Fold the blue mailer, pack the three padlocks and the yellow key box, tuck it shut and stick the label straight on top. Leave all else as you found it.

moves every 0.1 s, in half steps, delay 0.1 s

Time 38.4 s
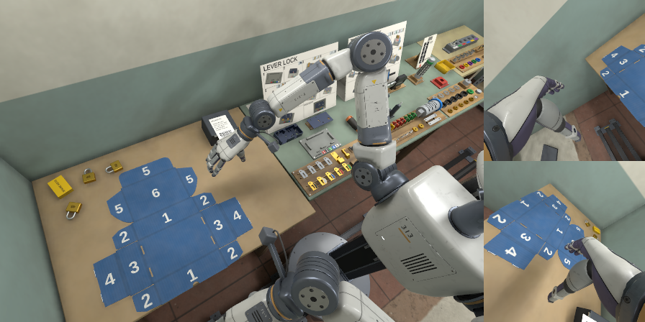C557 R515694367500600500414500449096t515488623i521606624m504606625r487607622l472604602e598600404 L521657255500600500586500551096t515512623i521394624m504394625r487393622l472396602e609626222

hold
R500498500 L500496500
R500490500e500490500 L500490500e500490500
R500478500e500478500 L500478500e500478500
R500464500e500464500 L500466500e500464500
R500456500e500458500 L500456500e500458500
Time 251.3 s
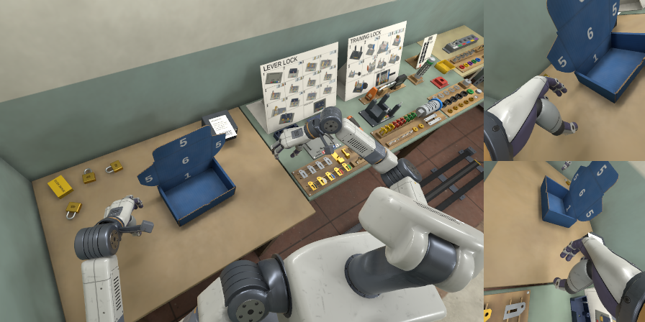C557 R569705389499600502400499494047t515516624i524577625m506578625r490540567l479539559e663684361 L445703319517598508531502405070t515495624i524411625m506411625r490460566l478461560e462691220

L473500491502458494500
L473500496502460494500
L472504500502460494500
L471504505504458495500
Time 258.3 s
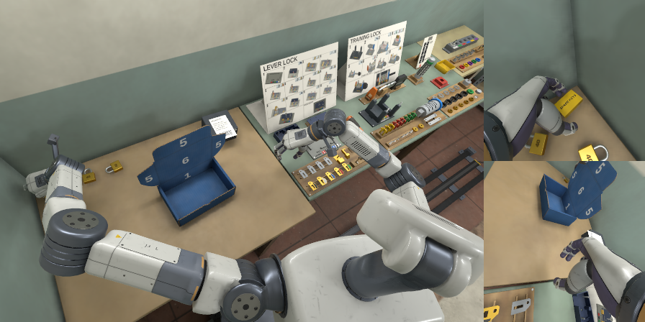C557 R573705388499600502400499499047t515516624i524577625m506578625r490540567l479539559e665684354 L367716356484591539593500538070t515496624i524411625m506410625r490460566l478461560e438634284

L487500443500490500500e492500452 B496510478
L490500443500490500500 B496510478
L490500446500490500500 B495509479
L491500451500492500500 B495508481
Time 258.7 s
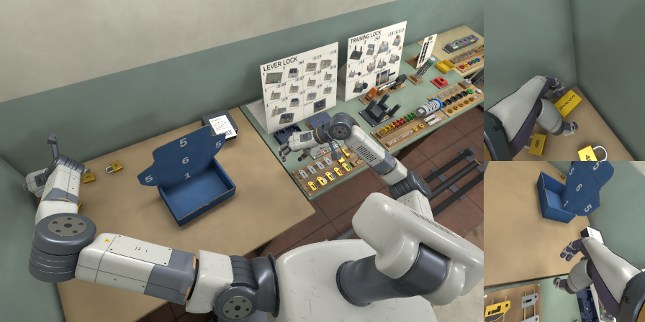C557 R578705385499600502400499506047t515516624i524577625m506578625r490540567l479539559e668684345 L367716356484591539593500538070t515496624i524411625m506410625r490460566l478461560e434635281

L490500456500492500500 B497507483
L490502464500494500500e499494476 B497506485
L493502474500496500500 B497505488
L498498480 B498504492
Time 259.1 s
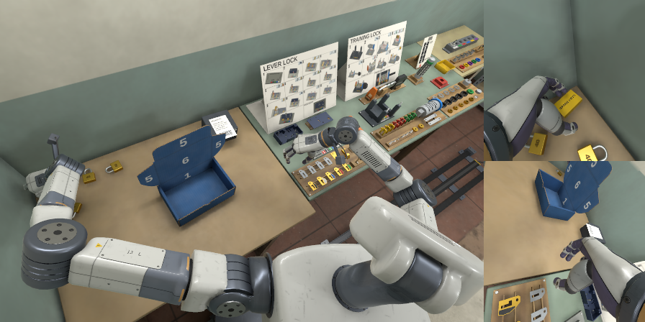C557 R581705384500600502401499511047t515516624i524577625m506578625r490540567l479539559e669684339 L367716356484591539593500537070t515496624i524411625m506410625r490460566l478461560e432635281

L499498489500498500500
hold
hold
hold
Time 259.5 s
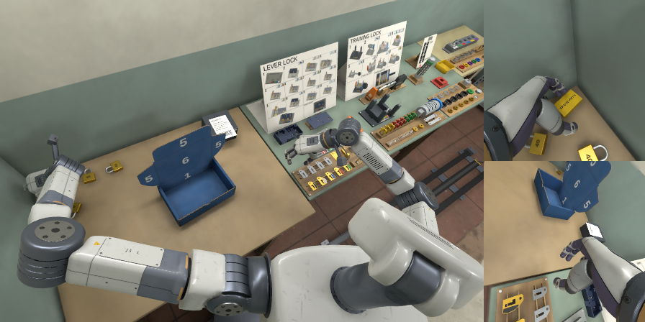C557 R581705383500600502401499511047t515516624i524577625m506578625r490540567l479539559e669684339 L367716356484590539593500538070t515496624i524411625m506410625r490460566l478461560e432634281

hold
hold
Lt500501501i500499501m500502499
Lt500505501i497494501m499517494
Lt500511500i494489500m499534479
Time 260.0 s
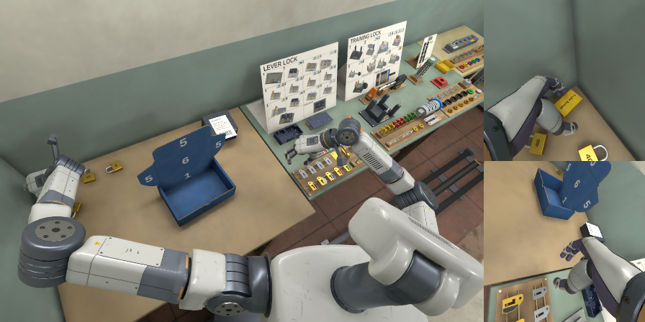C557 R581705383500600502401499511047t515516624i524577625m506578625r490540567l479539559e669684339 L367716356484591539593500538071t515496624i524409626m506412625r490460566l478461560e432634281

Lt500514499i494489499m500540458
Lt500511498i494491498m501525460
Lm501510476
hold
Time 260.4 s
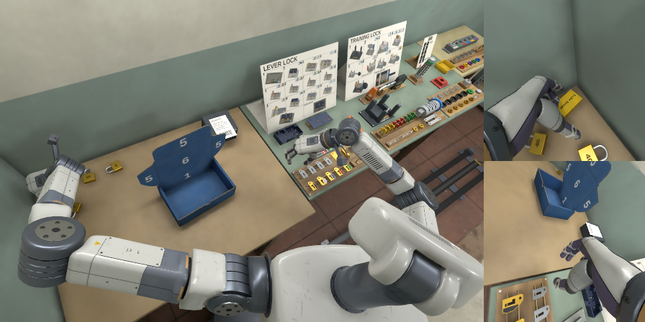C557 R581705383500600502401499511047t515516624i524577625m506578625r490540567l479539559e669684339 L367716356484591539593500538071t515511623i516396624m506455581r490460566l478461560e432634281

Lm500501495
hold
Lt500492501i500505501
L496502499500498500500t500483501i500512501
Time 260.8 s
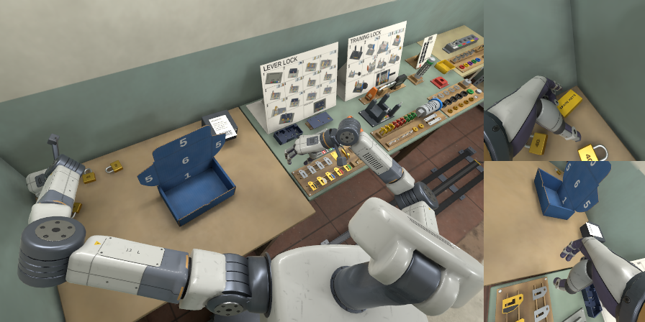C557 R581705383500600502401499511047t515516624i524577625m506578625r490540567l479539559e669684339 L367716356484591539593500538071t515512623i515396624m506456575r490460566l478461560e432634281

L491504498500496500500t500484501i500512501
L490506497499496502500t500494500i500508499
L490506497499496502500t500495500i500499500
L491506498499494502500t500486500i500509501m500500498r500500499l501500499
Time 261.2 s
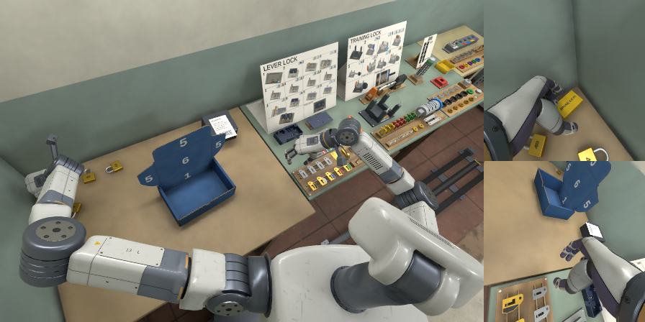C557 R581705383500600502401499511047t515516624i524577625m506578625r490540567l479539559e669684339 L366717355483591539592501540048t515496624i515410626m506456574r490460566l478461560e431636281

L490506497t500495500i500503500m500501500r501500500l501500500
L488504498499494502500t501490500i501512500m500500498r500500498l500500499
L488504498t500506500i500498499m500500501r500500501l500500501
L490506500500494500500
